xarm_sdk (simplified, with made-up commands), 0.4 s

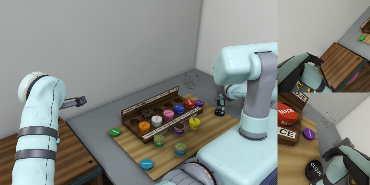R 423 -474 49, 0 0 -100, 77 -64 0, 63, tips 13 1 104, 18 77 105, 4 77 105. L 373 417 385, 0 0 -100, -100 0 0, 81, tips 13 10 103, 18 -89 104, 3 -90 105. Base. Camera -175 517 810, 69 -50 -52, -60 -80 -2
right.set_servo_cartesian([422.9, -474.4, 48.7, -179.9, 0.0, 50.2])
right.set_gripper_position(664)
right.move_thumb(12.5, 1.3, 104.5)
right.move_index(18.1, 76.6, 105.2)
right.move_middle(3.8, 77.2, 105.0)
left.set_servo_cartesian([373.0, 417.2, 384.6, -179.9, 0.0, -90.1])
left.set_gripper_position(850)
left.move_thumb(12.7, 10.3, 103.3)
left.move_index(17.8, -89.0, 104.3)
left.move_middle(3.5, -89.5, 105.3)
base.move(0.0, 0.0, 0.0)

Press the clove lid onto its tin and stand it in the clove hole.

right.set_servo_cartesian([422.2, -475.8, 40.7, -180.0, 0.1, 49.8])
right.set_gripper_position(660)
right.move_thumb(12.6, 1.1, 104.5)
right.move_index(18.1, 77.0, 105.1)
right.move_middle(3.8, 77.0, 105.0)
left.set_servo_cartesian([373.5, 417.7, 384.2, -180.0, 0.0, -90.1])
